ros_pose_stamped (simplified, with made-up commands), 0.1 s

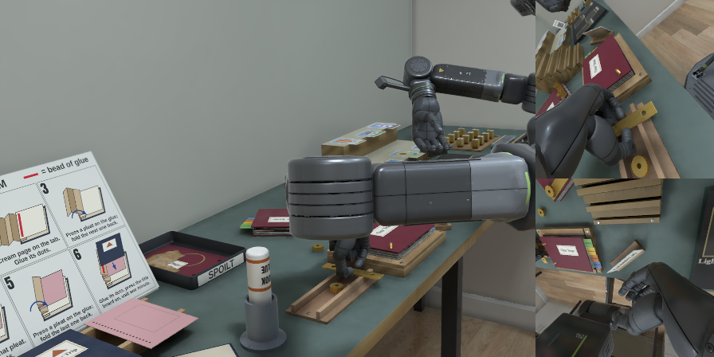R 417 -278 181, -69 71 -12, 17 0 -99, 26, tips 16 26 125, 21 67 126, 4 67 125, -12 68 121, -27 69 110. L 413 141 16, 0 0 -100, -1 100 0, 8, tips 17 -30 107, 18 -62 108, 6 -43 74, -10 -40 66, -21 -39 59. Base. Camera -93 1082 495, 57 -78 -26, -82 -57 -6
right_pose: {position: {x: 0.4171, y: -0.2782, z: 0.1814}, orientation: {x: -0.676, y: -0.323, z: 0.211, w: 0.628}}
right_gripper: {position: 0.0261}
right_thumb: {thumb_x: 0.0156, thumb_y: 0.0260, thumb_z: 0.1246}
right_index: {index_x: 0.0210, index_y: 0.0673, index_z: 0.1256}
right_middle: {middle_x: 0.0039, middle_y: 0.0670, middle_z: 0.1251}
right_ring: {ring_x: -0.0123, ring_y: 0.0677, ring_z: 0.1214}
right_little: {little_x: -0.0273, little_y: 0.0694, little_z: 0.1095}
left_pose: {position: {x: 0.4133, y: 0.1410, z: 0.0164}, orientation: {x: 0.003, y: -1.000, z: -0.001, w: 0.000}}
left_gripper: {position: 0.0079}
left_thumb: {thumb_x: 0.0173, thumb_y: -0.0297, thumb_z: 0.1067}
left_index: {index_x: 0.0178, index_y: -0.0619, index_z: 0.1082}
left_middle: {middle_x: 0.0062, middle_y: -0.0435, middle_z: 0.0741}
left_ring: {ring_x: -0.0098, ring_y: -0.0401, ring_z: 0.0660}
left_little: {little_x: -0.0214, little_y: -0.0393, little_z: 0.0592}
base: {forward: 0.0000, left: 0.0000, turn_left: 0.000}

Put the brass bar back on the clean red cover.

right_pose: {position: {x: 0.4172, y: -0.2781, z: 0.1814}, orientation: {x: -0.676, y: -0.323, z: 0.211, w: 0.628}}
right_index: {index_x: 0.0210, index_y: 0.0675, index_z: 0.1252}
right_middle: {middle_x: 0.0039, middle_y: 0.0671, middle_z: 0.1251}
right_ring: {ring_x: -0.0123, ring_y: 0.0674, ring_z: 0.1213}
right_little: {little_x: -0.0272, little_y: 0.0695, little_z: 0.1095}
left_pose: {position: {x: 0.4133, y: 0.1409, z: 0.0161}, orientation: {x: 0.003, y: -1.000, z: -0.001, w: 0.000}}
left_gripper: {position: 0.0000}
left_thumb: {thumb_x: 0.0183, thumb_y: -0.0367, thumb_z: 0.1037}
left_index: {index_x: 0.0197, index_y: -0.0545, index_z: 0.1043}
left_middle: {middle_x: 0.0062, middle_y: -0.0435, middle_z: 0.0717}
left_ring: {ring_x: -0.0099, ring_y: -0.0401, ring_z: 0.0635}
left_little: {little_x: -0.0206, little_y: -0.0393, little_z: 0.0564}
